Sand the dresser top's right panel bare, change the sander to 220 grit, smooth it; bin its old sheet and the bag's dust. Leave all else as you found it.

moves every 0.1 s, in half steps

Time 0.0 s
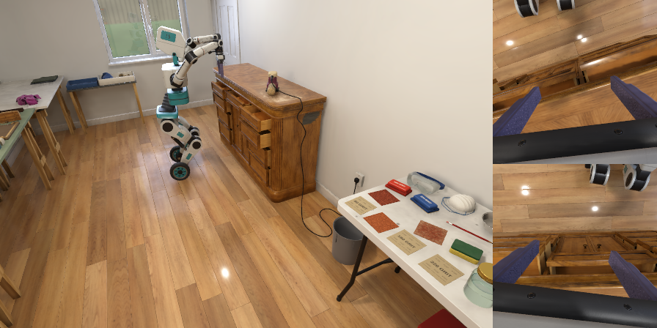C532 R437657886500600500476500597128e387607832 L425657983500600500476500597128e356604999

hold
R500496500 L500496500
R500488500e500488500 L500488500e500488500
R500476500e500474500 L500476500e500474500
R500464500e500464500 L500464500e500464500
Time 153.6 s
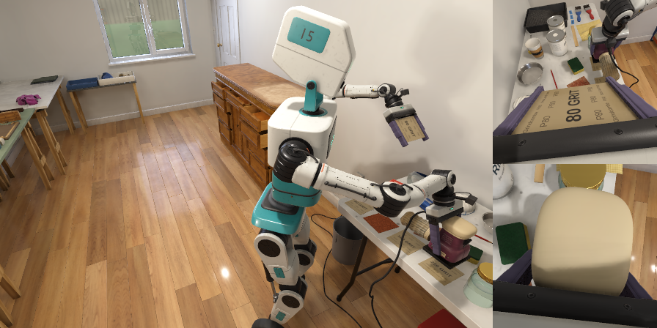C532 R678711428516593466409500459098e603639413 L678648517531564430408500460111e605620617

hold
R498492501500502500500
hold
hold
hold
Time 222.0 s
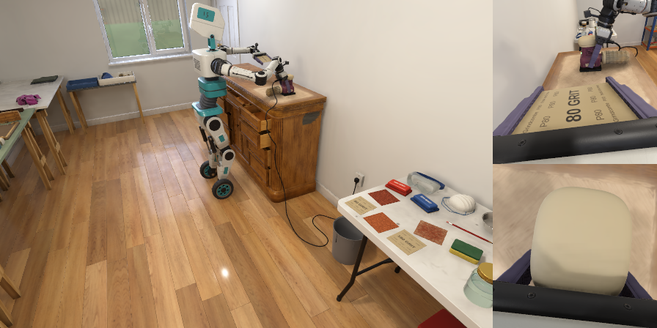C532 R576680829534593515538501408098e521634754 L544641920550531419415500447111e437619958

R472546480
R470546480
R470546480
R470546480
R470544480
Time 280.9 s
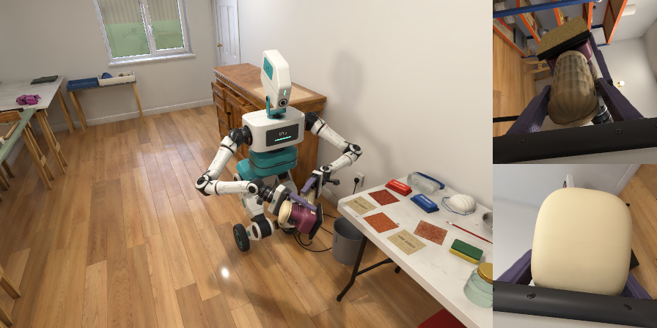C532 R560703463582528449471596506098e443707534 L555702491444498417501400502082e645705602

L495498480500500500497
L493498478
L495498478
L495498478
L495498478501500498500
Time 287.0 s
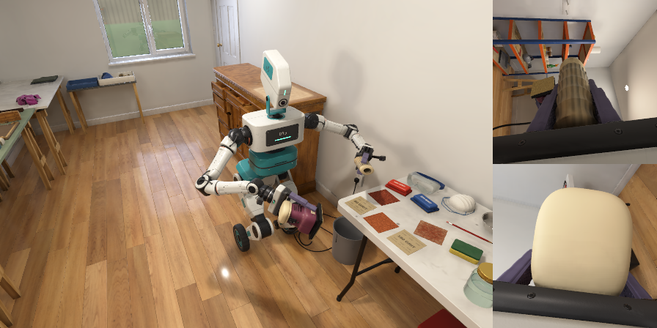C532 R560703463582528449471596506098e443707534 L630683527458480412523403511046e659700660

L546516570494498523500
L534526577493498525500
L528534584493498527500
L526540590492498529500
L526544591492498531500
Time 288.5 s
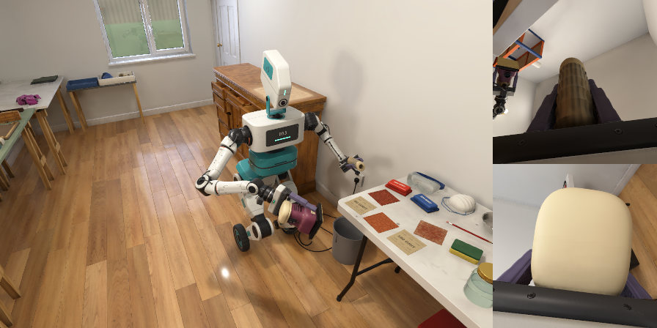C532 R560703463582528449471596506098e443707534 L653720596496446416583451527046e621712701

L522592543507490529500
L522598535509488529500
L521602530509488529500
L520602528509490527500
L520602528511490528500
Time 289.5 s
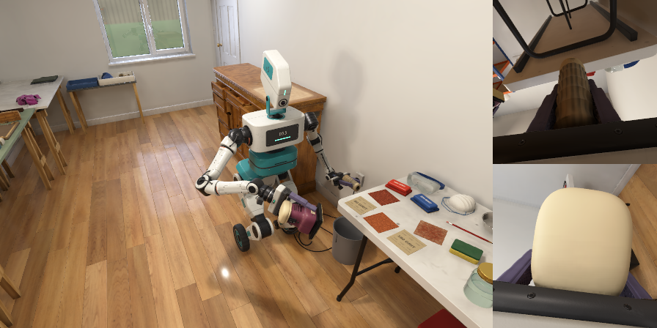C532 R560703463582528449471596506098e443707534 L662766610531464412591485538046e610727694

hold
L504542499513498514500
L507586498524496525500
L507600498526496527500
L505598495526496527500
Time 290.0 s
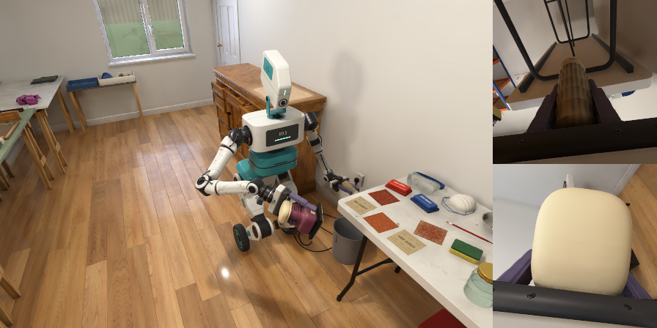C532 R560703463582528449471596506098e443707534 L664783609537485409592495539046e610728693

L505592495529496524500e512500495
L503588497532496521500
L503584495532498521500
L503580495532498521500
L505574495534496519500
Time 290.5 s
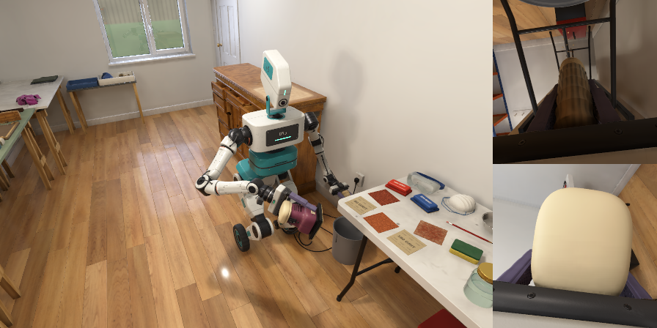C532 R560703463582528449471596506098e443707534 L665807607540520410591502541046e612728692

L503568497534494519500
L503560497532494519500
L503554495532496519500
L506546491535496517500
L507540489535494517500
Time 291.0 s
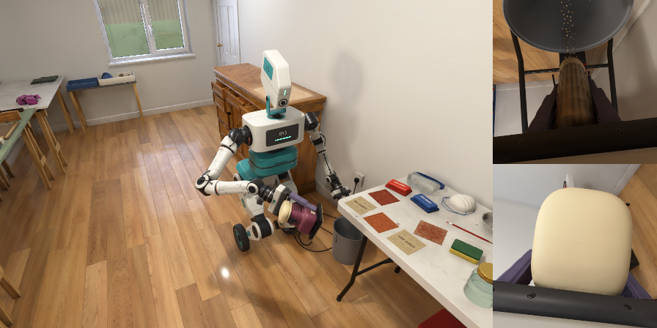C532 R560703463582528449471596506098e443707534 L666823605538553424588503547046e615726693

L507536489533494517500
L504534491533494517500
L506530491533494517500
L504526491533494515500
L506522491535494515500
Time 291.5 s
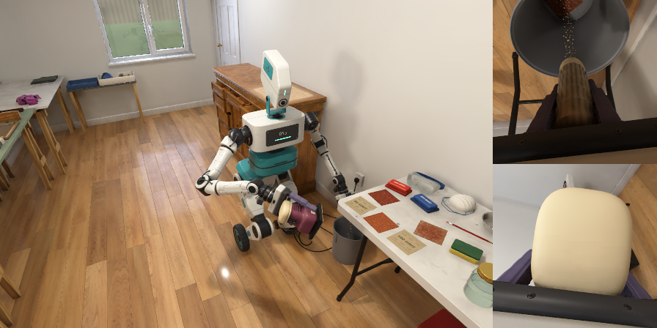C532 R560703463582528449471596506098e443707534 L668831603532579448585501553046e616729688

L504518493533494515500
L503510497520496509500
hold
hold
hold
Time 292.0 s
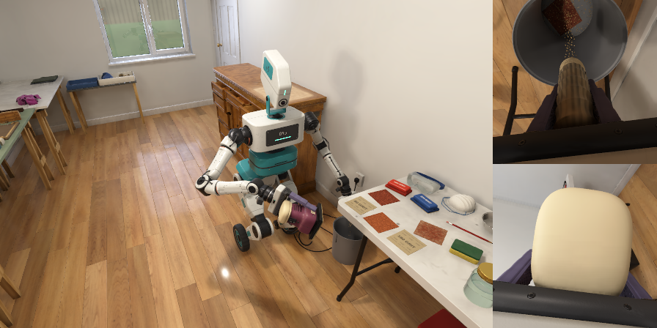C532 R560703463582528449471596506098e443707534 L668833602528587459584499555046e619731683

hold
hold
hold
hold
hold
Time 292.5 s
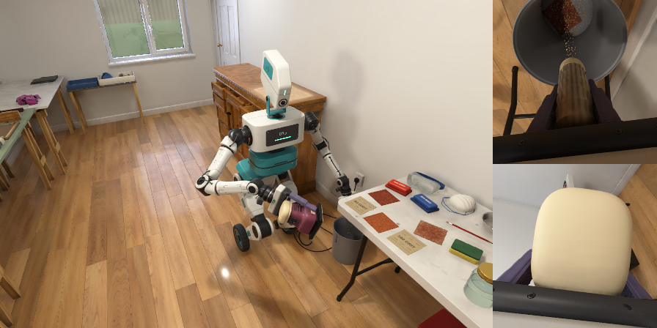C532 R560703463582528449471596506098e443707534 L668833602528587459584499555046e619731683

hold
hold
hold
hold
hold
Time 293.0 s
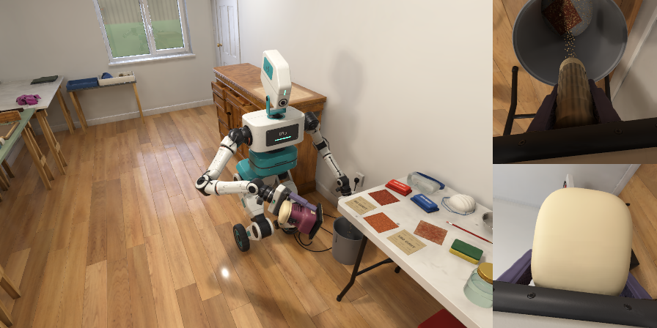C532 R560703463582528449471596506098e443707534 L668833602528587459584499555046e619731683

hold
hold
hold
hold
hold
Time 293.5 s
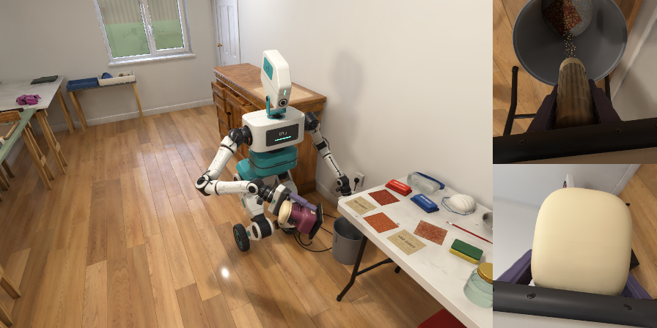C532 R560703463582528449471596506098e443707534 L668833602528587459584499555046e619731683

hold
hold
hold
hold
hold
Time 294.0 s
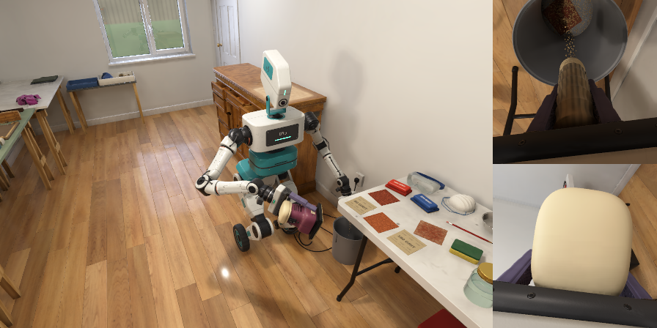C532 R560703463582528449471596506098e443707534 L668833602528587459584499555046e619731683

hold
hold
hold
hold
hold
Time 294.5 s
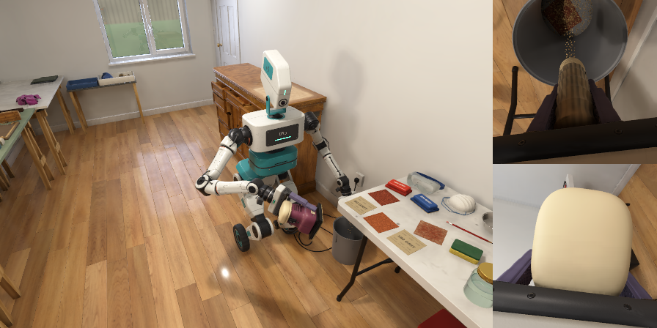C532 R560703463582528449471596506098e443707534 L668833602528587459584499555046e619731683

hold
hold
hold
hold
hold
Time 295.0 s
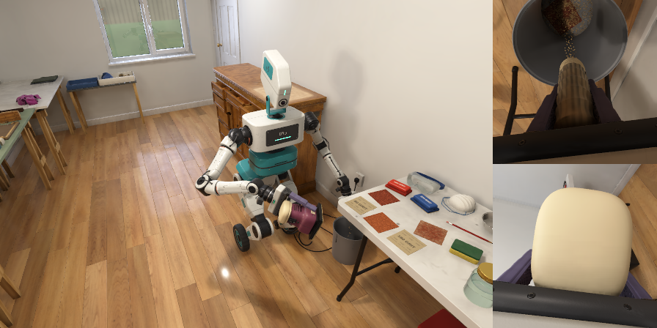C532 R560703463582528449471596506098e443707534 L668833602528587459584499555046e619731683

hold
hold
hold
hold
hold
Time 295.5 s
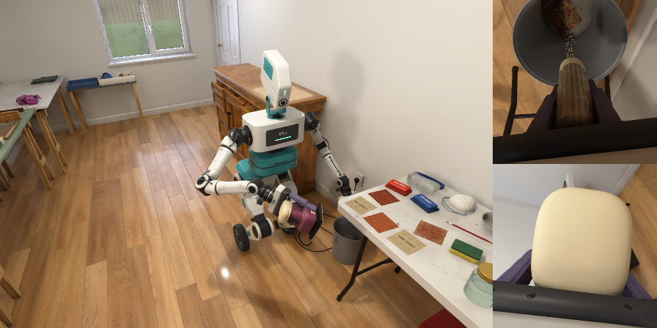C532 R560703463582528449471596506098e443707534 L668833602528587459584499555046e619731683

hold
hold
hold
hold
hold
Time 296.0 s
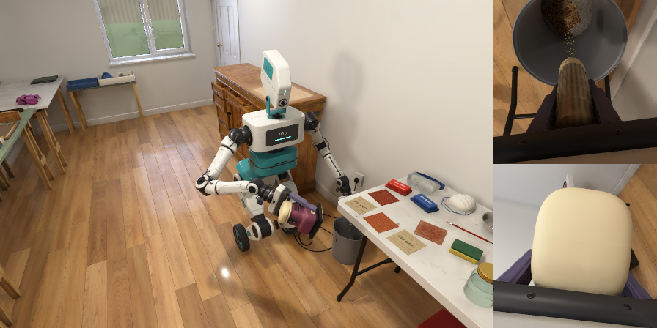C532 R560703463582528449471596506098e443707534 L668833602528587459584499555046e619731683

hold
hold
hold
hold
hold
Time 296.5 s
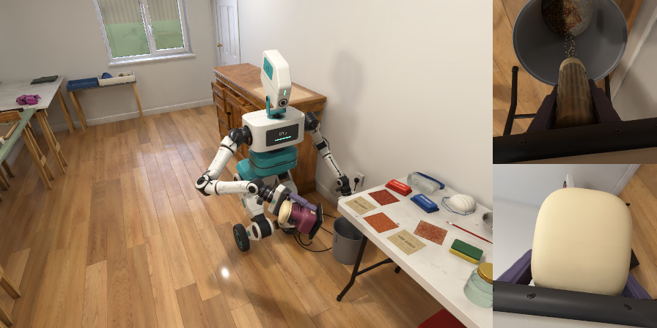C532 R560703463582528449471596506098e443707534 L668833602528587459584499555046e619731683

hold
hold
hold
hold
hold
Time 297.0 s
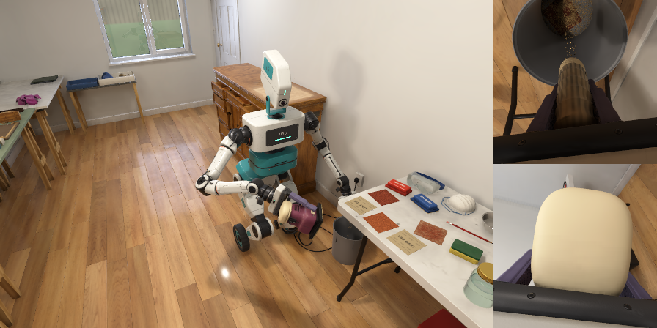C532 R560703463582528449471596506098e443707534 L668833602528587459584499555046e619731683

hold
hold
hold
hold
hold
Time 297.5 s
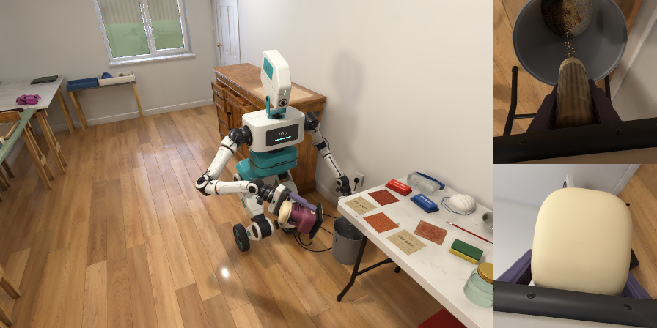C532 R560703463582528449471596506098e443707534 L668833602528587459584499555046e619731683

hold
hold
hold
hold
hold
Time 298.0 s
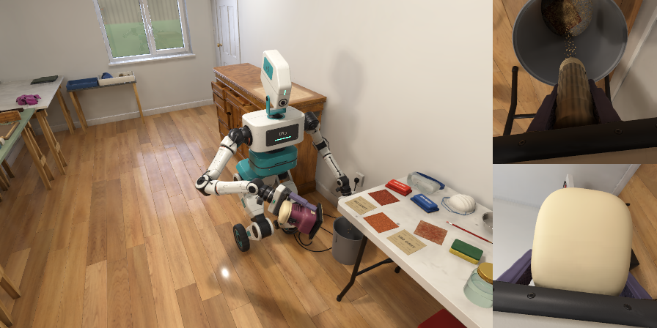C532 R560703463582528449471596506098e443707534 L668833602528587459584499555046e619731683

hold
hold
hold
hold
hold
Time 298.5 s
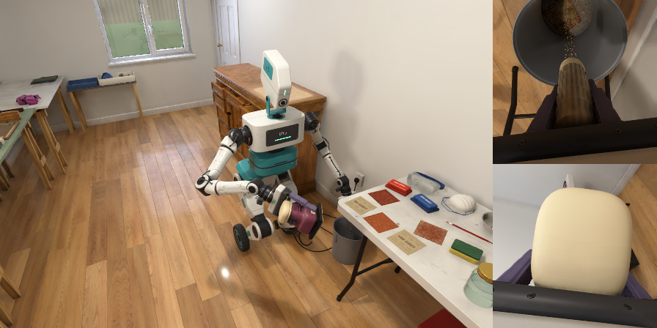C532 R560703463582528449471596506098e443707534 L668833602528587459584499555046e619731683

hold
hold
hold
hold
hold
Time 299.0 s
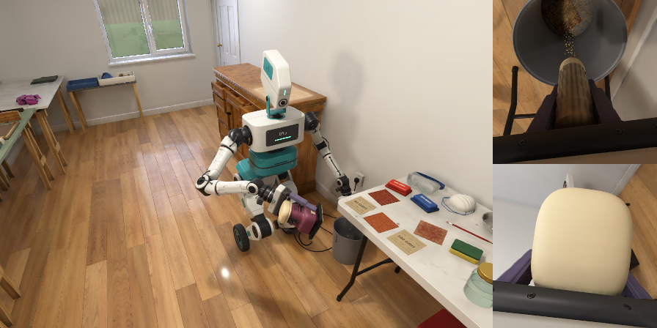C532 R560703463582528449471596506098e443707534 L668833602528587459584499555046e619731683

hold
hold
hold
hold
hold
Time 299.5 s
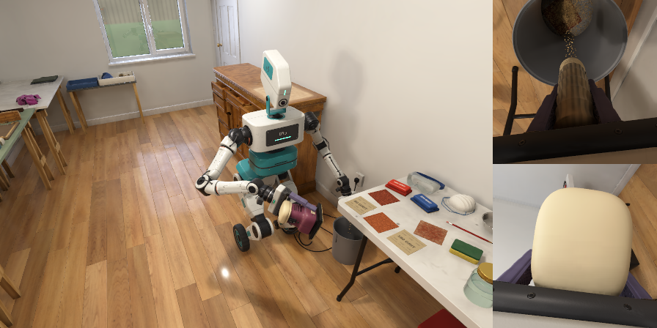C532 R560703463582528449471596506098e443707534 L668833602528587459584499555046e619731683

hold
hold
hold
hold
hold
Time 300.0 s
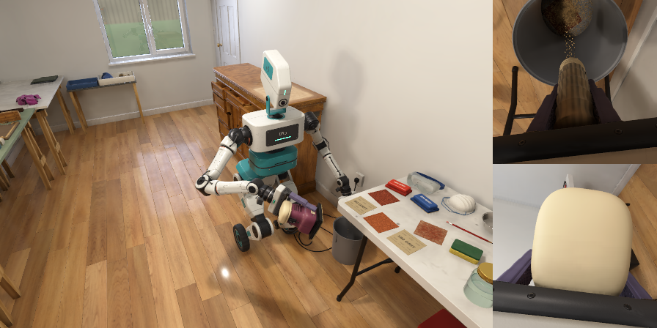C532 R560703463582528449471596506098e443707534 L668833602528587459584499555046e619731683

hold
hold
hold
hold
hold
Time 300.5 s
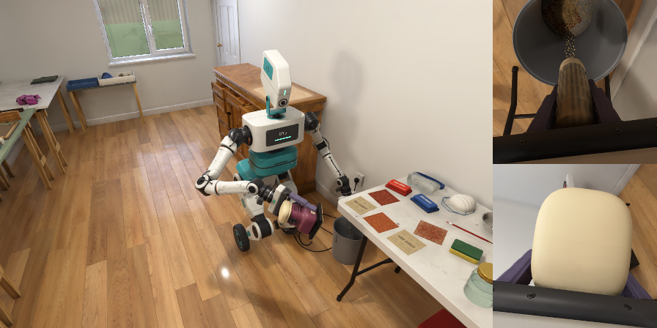C532 R560703463582528449471596506098e443707534 L668833602528587459584499555046e619731683

hold
hold
hold
hold
hold
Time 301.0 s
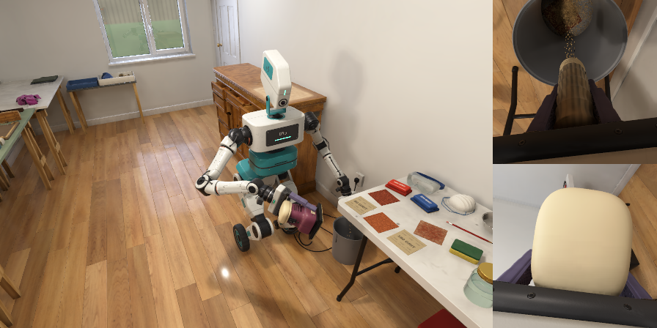C532 R560703463582528449471596506098e443707534 L668833602528587459584499555046e619731683

hold
hold
hold
hold
hold
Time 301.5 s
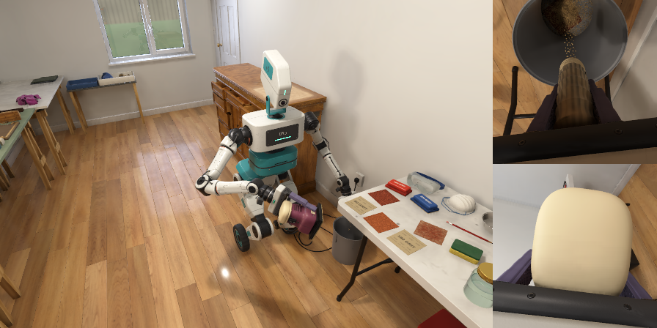C532 R560703463582528449471596506098e443707534 L668833602528587459584499555046e619731683

hold
hold
hold
hold
hold
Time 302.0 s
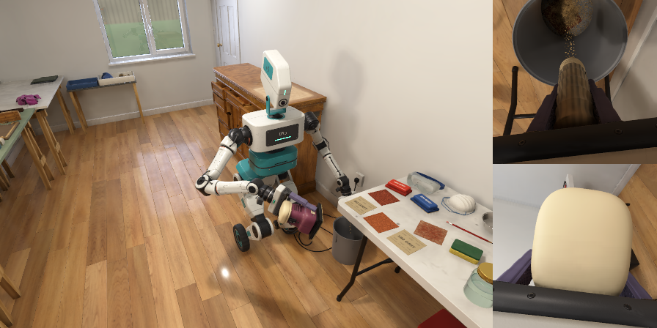C532 R560703463582528449471596506098e443707534 L668833602528587459584499555046e619731683

hold
hold
hold
hold
hold
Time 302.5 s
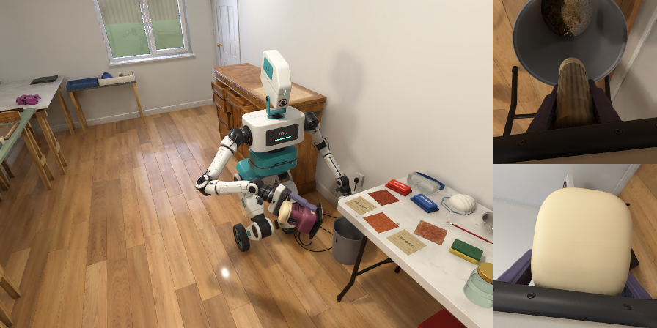C532 R560703463582528449471596506098e443707534 L668833602528587459584499555046e619731683

hold
hold
hold
hold
hold
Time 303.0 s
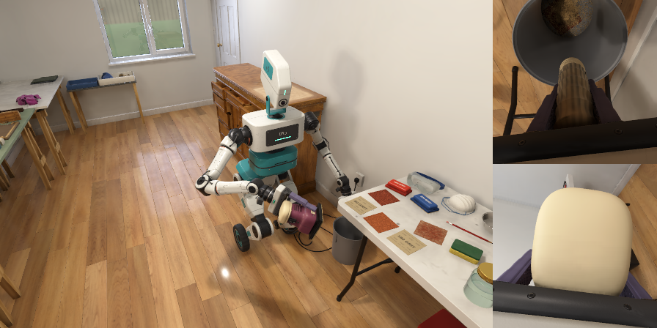C532 R560703463582528449471596506098e443707534 L668833602528587459584499555046e619731683

hold
hold
hold
hold
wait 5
L500498500497502497500
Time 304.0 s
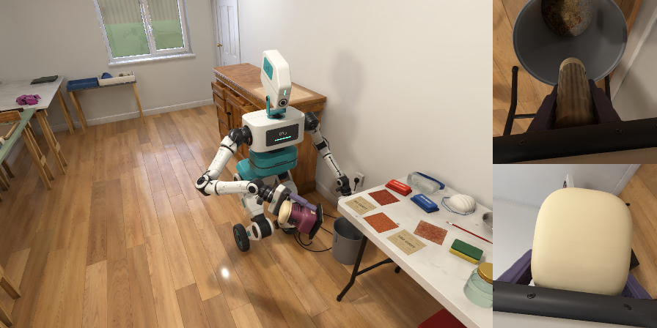C532 R560703463582528449471596506098e443707534 L668833602528586458584499554046e619731683

L497488503480506491500
L494478509461508484500
L492466514452508477500
L493458517451508475500
L494448515453508475500
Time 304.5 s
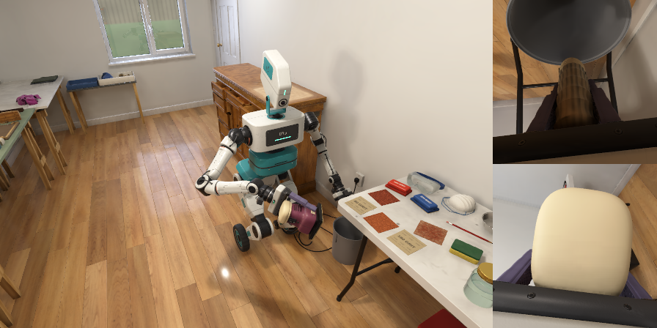C532 R560703463582528449471596506098e443707534 L666825605537559428588503548046e616726691

L493438513452508477500
L491428510453508475500
L494416509453508473500
L494404507453506473500
L494392507451506473500
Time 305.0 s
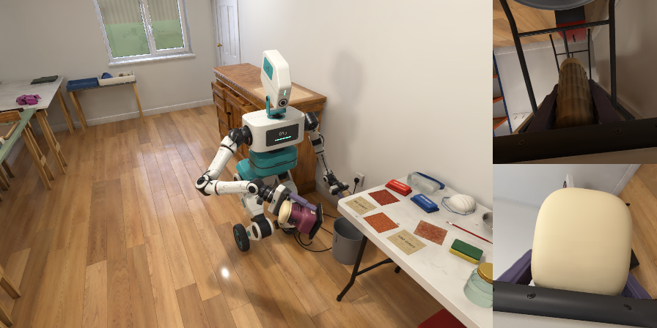C532 R560703463582528449471596506098e443707534 L664803608540513409591500541046e613727693

L494384507454506471500
L495378505459506468500
L493376502461504467500
L492378500465504468500
L489382495471506468500
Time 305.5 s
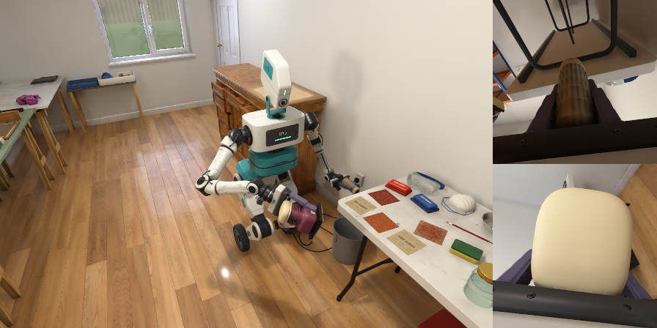C532 R560703463582528449471596506098e443707534 L662770609532470410592487538046e611726694

L487384486477510469500
L483388479483512471500
L482390475487512470500
L480392474489512470500e528464518
L478394472489512470500e529464514
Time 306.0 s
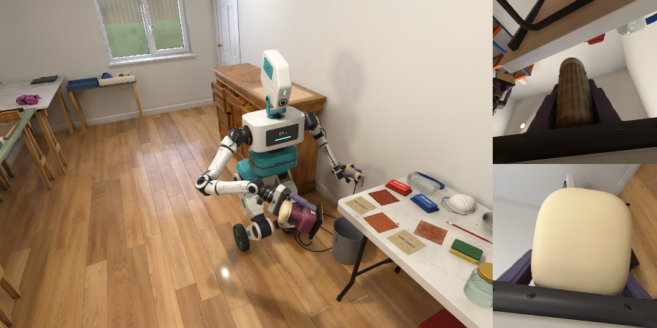C532 R560703463582528449471596506098e443707534 L657740602511452413589466530046e616718700

L478394472487512470500e529468510
L477396471487512470500e527472507
L477406461491510471500e529476501
L476416448495508472500e533482494
L474430433499506471500
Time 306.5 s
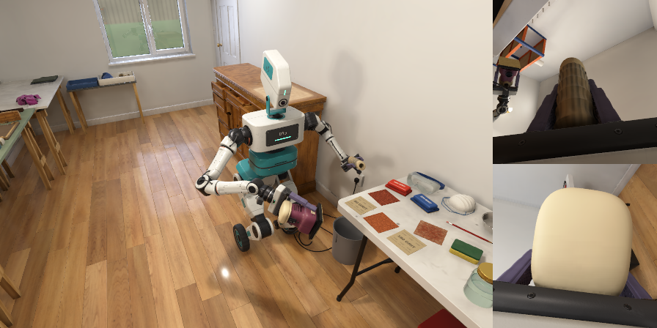C532 R560703463582528449471596506098e443707534 L651714590488446417579444525046e624710701

L473444421503502472500
L475450413505502472500
L477456415507502473500
L487474449505500483500
L496492484
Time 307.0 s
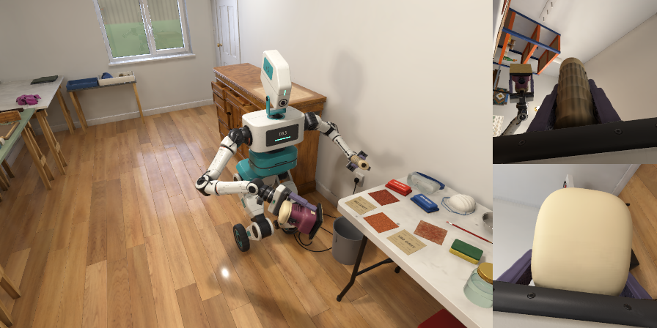C532 R560703463582528449471596506098e443707534 L645703571476453415565427522046e634709694

hold
hold
hold
hold
L489480462503500488500
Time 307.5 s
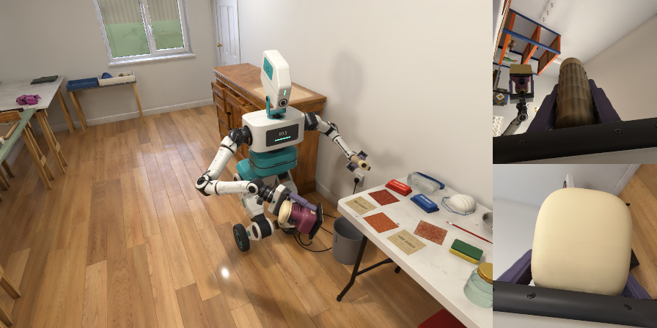C532 R560703463582528449471596506098e443707534 L645703570476454414564426522046e634709694

L478460420507500475500
L473452406506502469500
L472454408506502469500
L474454409508500471500
L474454409508500471500
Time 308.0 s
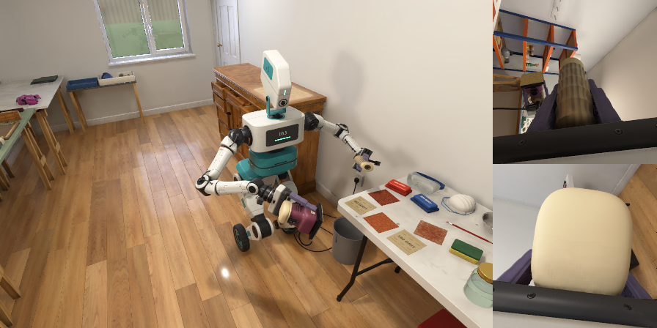C532 R560703463582528449471596506098e443707534 L638690544463467413541410516046e648706679

L475458413507500473500
L478464420507500473500e539478430
L467472427507500475500e530484433
L451484435508500477500e525484436
L431504447507502483500e517492442
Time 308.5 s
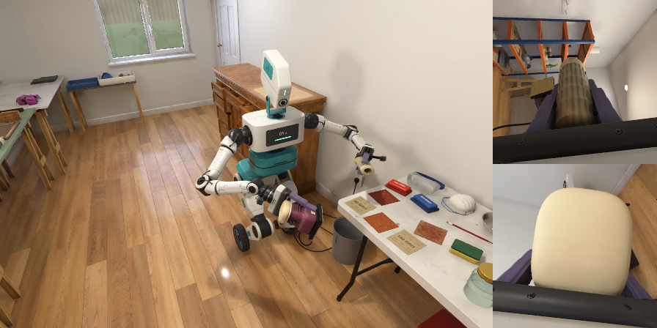C532 R560703463582528449471596506098e443707534 L627683524457482412519402511046e659701660

L416520459505506487500e510502447
L405530467505506489500e504508447
L400532470504506491500
L398534469504506491500
L398536469505506489500
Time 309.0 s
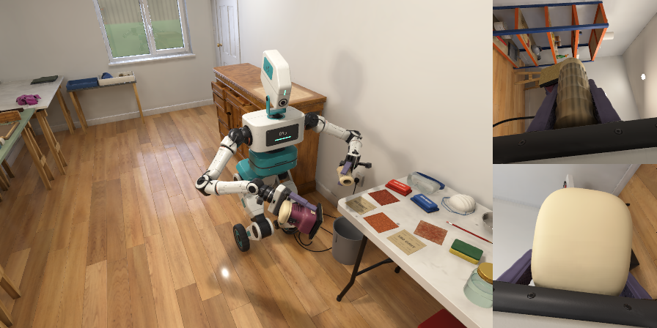C532 R560703463582528449471596506098e443707534 L601691514450489414510401506046e660703645

L398536471505506489500
L398536471505506489500
L400534470505508489500
L403532466504508491515
L412526458502504492500
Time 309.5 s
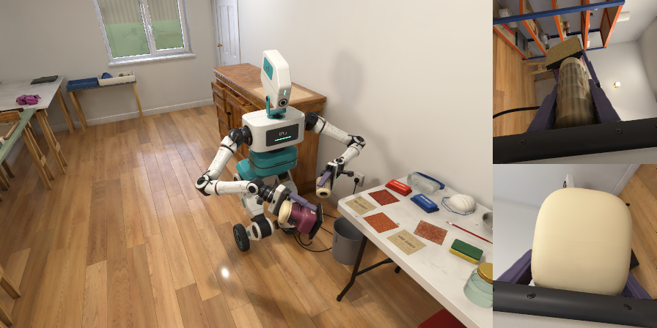C532 R560703463582528449471596506098e443707534 L574700504444497417502400502046e657702623

L420518450502502494500
L432510451
L443504458
L454500471
L461498484
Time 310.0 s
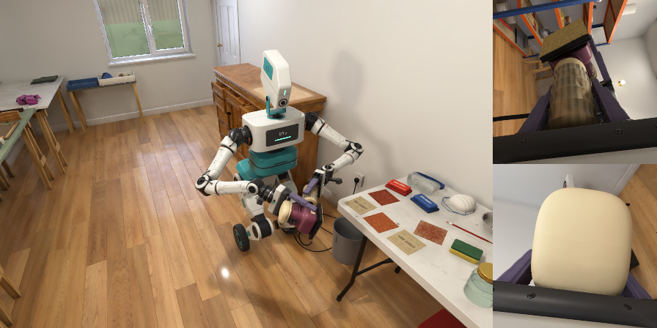C532 R560703463582528449471596506098e443707534 L557702493444498417500400502061e648703604

L473498493
hold
hold
hold
L499498502
